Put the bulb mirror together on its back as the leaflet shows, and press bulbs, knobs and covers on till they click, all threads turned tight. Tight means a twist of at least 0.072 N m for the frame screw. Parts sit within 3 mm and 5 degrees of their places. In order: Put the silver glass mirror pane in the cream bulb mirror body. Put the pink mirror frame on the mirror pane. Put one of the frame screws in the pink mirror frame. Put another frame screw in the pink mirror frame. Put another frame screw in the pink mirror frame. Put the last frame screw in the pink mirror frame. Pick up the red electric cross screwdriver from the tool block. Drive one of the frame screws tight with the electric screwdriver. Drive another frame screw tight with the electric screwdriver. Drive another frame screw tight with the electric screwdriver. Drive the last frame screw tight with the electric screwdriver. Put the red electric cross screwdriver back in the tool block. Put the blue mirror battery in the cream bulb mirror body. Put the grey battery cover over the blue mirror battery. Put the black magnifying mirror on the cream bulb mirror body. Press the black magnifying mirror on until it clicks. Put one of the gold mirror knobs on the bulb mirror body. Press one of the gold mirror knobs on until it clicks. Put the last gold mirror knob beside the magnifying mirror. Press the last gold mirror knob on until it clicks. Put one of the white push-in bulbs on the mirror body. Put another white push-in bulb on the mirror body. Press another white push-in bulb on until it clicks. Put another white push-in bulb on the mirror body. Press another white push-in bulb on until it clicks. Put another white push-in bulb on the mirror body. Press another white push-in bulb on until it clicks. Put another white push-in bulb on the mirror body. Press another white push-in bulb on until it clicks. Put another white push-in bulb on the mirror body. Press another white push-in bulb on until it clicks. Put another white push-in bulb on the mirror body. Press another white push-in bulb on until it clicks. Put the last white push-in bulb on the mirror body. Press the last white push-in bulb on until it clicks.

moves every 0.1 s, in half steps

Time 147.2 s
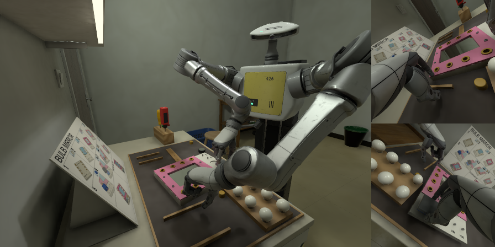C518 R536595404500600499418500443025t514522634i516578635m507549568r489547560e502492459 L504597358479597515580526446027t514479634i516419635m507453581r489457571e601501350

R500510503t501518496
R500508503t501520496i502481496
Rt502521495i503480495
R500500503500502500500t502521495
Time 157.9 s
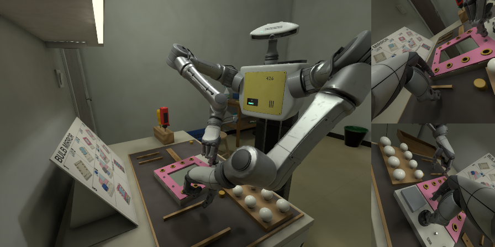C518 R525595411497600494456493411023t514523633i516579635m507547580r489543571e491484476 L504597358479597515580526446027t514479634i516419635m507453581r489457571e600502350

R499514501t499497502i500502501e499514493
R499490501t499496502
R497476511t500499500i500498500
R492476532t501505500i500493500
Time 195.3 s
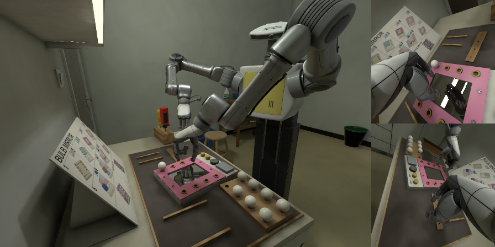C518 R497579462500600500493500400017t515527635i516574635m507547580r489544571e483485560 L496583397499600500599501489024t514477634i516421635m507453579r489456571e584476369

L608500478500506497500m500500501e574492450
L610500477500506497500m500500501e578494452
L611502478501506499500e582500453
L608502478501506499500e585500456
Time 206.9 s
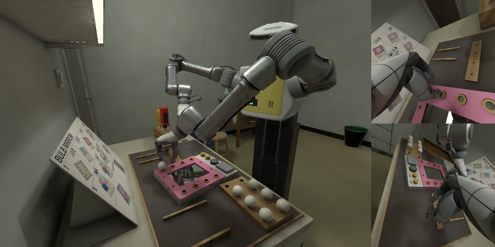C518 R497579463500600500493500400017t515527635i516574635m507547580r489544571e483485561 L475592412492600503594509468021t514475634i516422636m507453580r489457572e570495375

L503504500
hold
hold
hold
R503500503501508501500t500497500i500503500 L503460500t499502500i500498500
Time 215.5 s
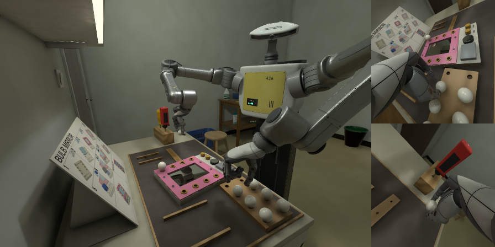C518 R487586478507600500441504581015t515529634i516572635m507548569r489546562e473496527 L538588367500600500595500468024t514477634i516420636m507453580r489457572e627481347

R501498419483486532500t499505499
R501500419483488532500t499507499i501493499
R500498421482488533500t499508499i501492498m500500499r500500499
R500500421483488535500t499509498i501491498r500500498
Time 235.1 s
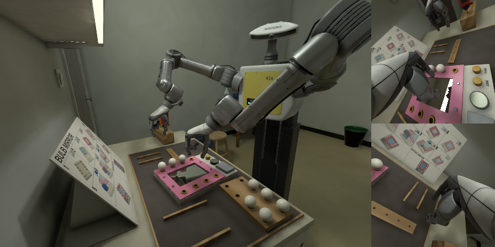C518 R460579459500600500410500456025t514522634i516579635m507547580r489543571e480481543 L509583404493600502594507468024t514477635i516421636m507453580r489457571e597482358

L600500437499500493500e586486463
L601500435m500500501e587484470
L601500435499500493500e589484475
L601500435e590484482
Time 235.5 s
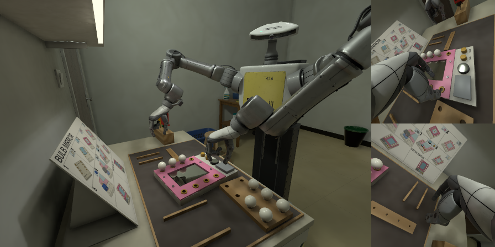C518 R460579459500600500410500456025t514522634i516579635m507547580r489543571e480481543 L529583391496600501595505468024t514477634i516421636m507453580r489457571e616480350

L601500435499500493500e590484487
L598508435
L593512441499500493500
L569522457
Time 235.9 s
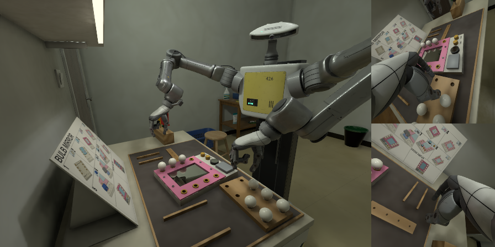C518 R460579459500600500410500456025t514522634i516579635m507547580r489543571e480481543 L549585378498600501595502468024t514477634i516421636m507453580r489457571e637479347

L542526475
L517520489
hold
hold
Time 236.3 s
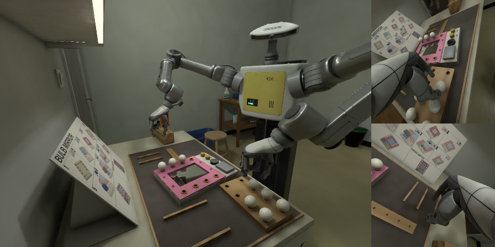C518 R460579458500600500410500456025t514522634i516579635m507547580r489543571e480481543 L554589374500600501595500468024t514477634i516421636m507453580r489457571e641481346

hold
hold
L503502500
L501522499
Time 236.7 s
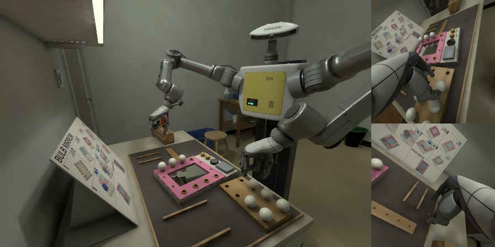C518 R460579459500600500410500456025t514522634i516579635m507547580r489543571e480481543 L554589374500600500595500468024t514477634i516421636m507453580r489457571e641481346

L500542500
L501544501
L503530500
L503514500499500501500
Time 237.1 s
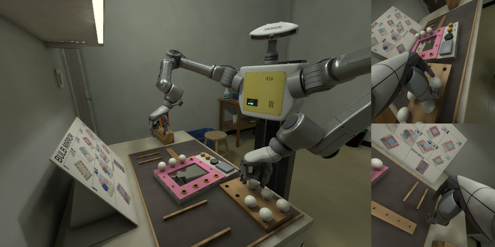C518 R460579458500600500410500456025t514522634i516579635m507547580r489543571e480481543 L554597374500600500595500468024t514477634i516421636m507453580r489457571e639489344

hold
hold
Lt500499500i500502500
Lt501496501i500506500
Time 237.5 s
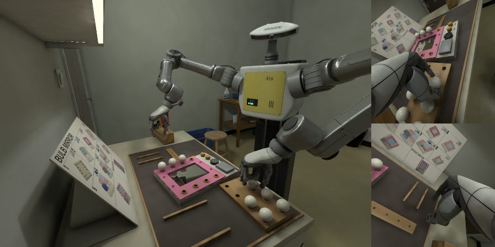C518 R460579459500600500410500456025t514522634i516579635m507547580r489543571e480481543 L554597374500600500595500468023t514477634i516422636m507453580r489457571e640489343

L501498501
Lt501496500i500506500
Lt500499500i500502500
Lt501489497i501511497m500500498r500500499
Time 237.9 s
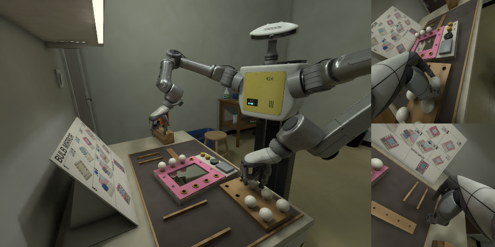C518 R460579459500600500410500456025t514522634i516579635m507547580r489543571e480481543 L554597374500600500595500468018t514474634i516426636m507453580r489457571e640489343

Lt502480495i503520494m500500496r500500497
Lt502476493i503522493
L501496501t502478493m500500496r500500497
L501488501t502478494m500500497r500500497
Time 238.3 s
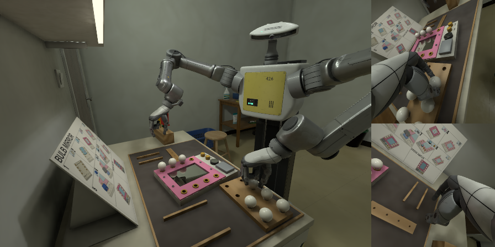C518 R460579458500600500410500456025t514522634i516579635m507547580r489543571e480481543 L554597374500600500595500468015t515472634i516429635m507453576r489457567e640489344

L501476501t502479494i503520494m500500497r500500497
L501462501t501480495i503519494m500500497r500500497
L500452503t501481495i503518495m500500497r500499497
L494450508t501482495i502517495m500500497r500499497
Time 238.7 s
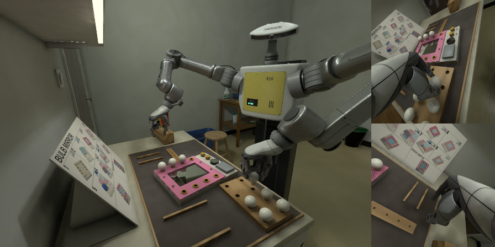C518 R460579459500600500410500456025t514522634i516579635m507547580r489543571e480481543 L554589374500600500595500468015t515472634i517429635m507453572r489456563e641483346

L484454518t501483496i502516496m500500497r500499497
L459466541t501484496i502515496m500500497r500499498
L436480560t501485496m500499498
L424490574t500486497i502514496r500498499
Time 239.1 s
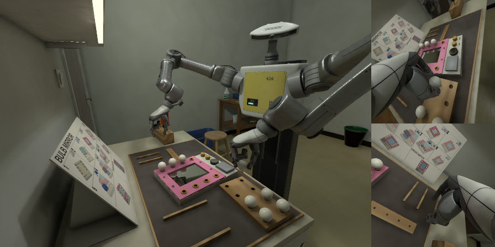C518 R460579459500600500410500456025t514522634i516579635m507547580r489543571e480481543 L544583383500600500595500468015t515472634i516428635m507452569r489455561e631476349

L421494577t500487497i502513496m500499499
L422496578t500487497e394498528
L424498577t500487497i502512497
L423498575t501485496i502514496
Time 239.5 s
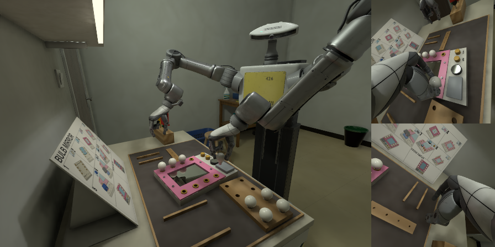C518 R460579459500600500410500456025t514522634i516579635m507547580r489543571e480481543 L528583399501600500595499468016t515472634i516429635m507452568r489453560e610475355

L423498575t501483496i503516496
L423498575t501483496
L424500574t501483495i502516495
L424506574t500483495
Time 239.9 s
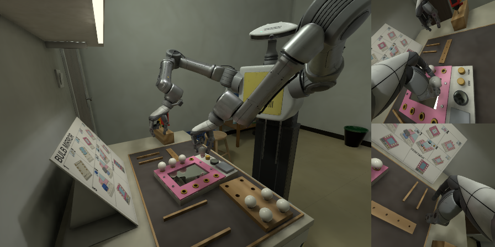C518 R460579459500600500410500456025t514522634i516579635m507547580r489543571e480481543 L511583415501600500595499468016t515472634i517429635m507452568r489453560e591475365

L428512570t500484496i501516495
L447520552t501483496
L471526530t501481495i503517495
L490520510t501481495e480526505
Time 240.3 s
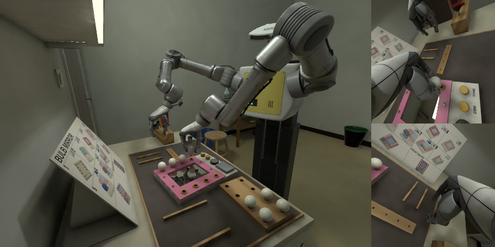C518 R460579459500600500410500456025t514522634i516579635m507547580r489543571e480481543 L501588424501600500595499468016t515472634i517429635m507452568r489453560e578480373

Lt501482495
L503498500t501482495
Lt501481495
Lt501481495
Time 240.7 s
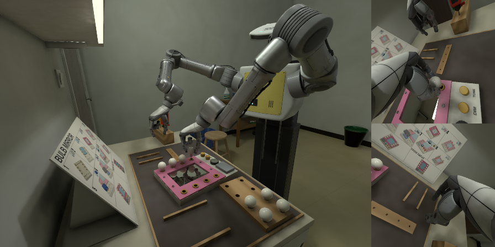C518 R460579459500600500410500456025t514522634i516579635m507547580r489543571e480481543 L501588424500600500595500468016t515472634i517429635m507452568r489453560e577481374

Lt501481495i502518495
L503500497t501481495
L504504496t501481495
L504506496t501482496i503517495
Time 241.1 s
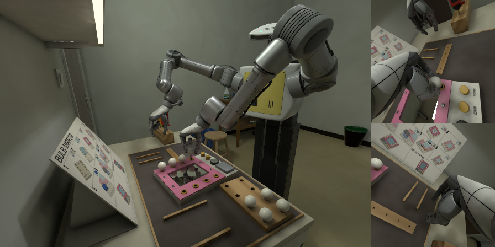C518 R460579459500600500410500456025t514522634i516579635m507547580r489543571e480481543 L501589424500600500595500468016t515472634i516429635m507452568r489453560e577481373

L504504496t501483496i503516495
L503504497t500484496i502515496
L503508500t500485496i501514496
L503510500t500485496
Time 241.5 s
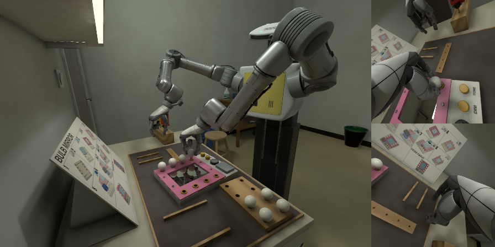C518 R460579459500600500410500456025t514522634i516579635m507547580r489543571e480481543 L501591424500600500595500468016t515472634i516429635m507452568r489453560e577483373

L503510500t500486496i502513496
L503510500t500486497
Lt500486497
Lt501483496i502516496
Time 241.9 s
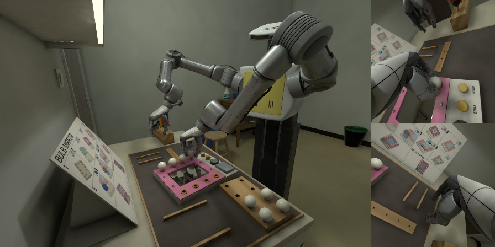C518 R460579459500600500410500456025t514522634i516579635m507547580r489543571e480481543 L501593424500600500595500468016t515473634i517429635m507452568r489453560e577485372

Lt501480495i502517495
Lt501480495
Lt500484496i502515496
Lt500494499i501506499
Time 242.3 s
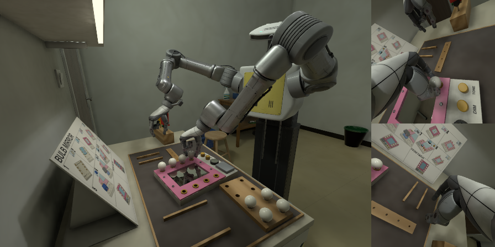C518 R460579459500600500410500456025t514522634i516579635m507547580r489543571e480481543 L501593424500600500595500468016t515472634i516429635m507452568r489453560e577485372

Lt500501500i501500500
Li500499500
Lt500501500
Li500499500
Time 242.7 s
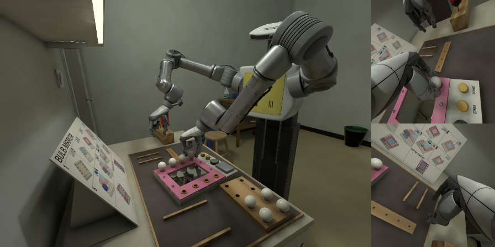C518 R460579459500600500410500456025t514522634i516579635m507547580r489543571e480481543 L501593424500600500595500468019t514474634i516427635m507452568r489453560e577485372

Lt500502500i500498500
Lt500502500
hold
Li500499500m500501505r500502504
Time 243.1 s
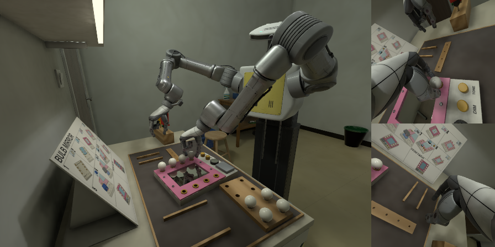C518 R460579459500600500410500456025t514522634i516579635m507547580r489543571e480481543 L501593424500600500595500468022t514476634i516425635m507452568r489453560e577485372

Lt500499500i500499500m500502508r500501506
L503476500i500499500m499501509r500501506
L501450501m499500507r500501506
L486452508503500509500m500500502r500502505
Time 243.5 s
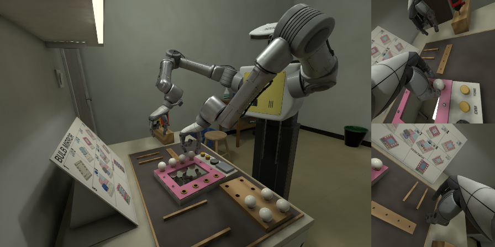C518 R460579459500600500410500456025t514522634i516579635m507547580r489543571e480481543 L501587424499600500595501468021t514475634i516423636m507453578r489456568e578481373

L467476517507500516500m500500502
L470502515505500514500m500500502
L486514505r500500501
L499520501
